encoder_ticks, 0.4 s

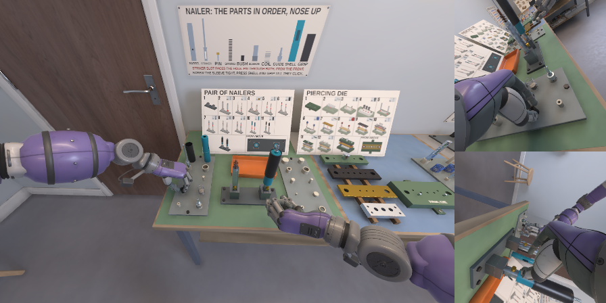R joints 95 70 -110 127 -100 -12 80, 434 -89 885, 87 37 -34, -39 92 0, 18, tips 15 24 124, 15 70 126, 6 44 74, -10 40 66. L joints 112 67 -113 99 121 -33 -59, 470 239 816, 2 -4 -100, -40 92 -5, 10, tips 15 -33 124, 24 -57 125, 6 -59 126, -10 -44 55. Torso joints 408. Base. Head 10 42. Camera 177 14 1295, 73 13 -67, 17 -99 0
3130,2840,799,3489,913,1916,2953,18,15,24,124,15,70,126,6,44,74,-10,40,66,3327,2811,758,3179,3421,1671,1377,10,15,-33,124,24,-57,125,6,-59,126,-10,-44,55,408,0,0,2048,2161,2526

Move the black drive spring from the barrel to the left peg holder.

3130,2840,799,3489,913,1917,2953,18,15,24,124,15,69,126,6,44,74,-10,40,66,3475,2847,744,3256,3385,1582,1499,27,15,-25,124,24,-67,125,6,-68,126,-10,-42,62,407,0,0,2048,2160,2526
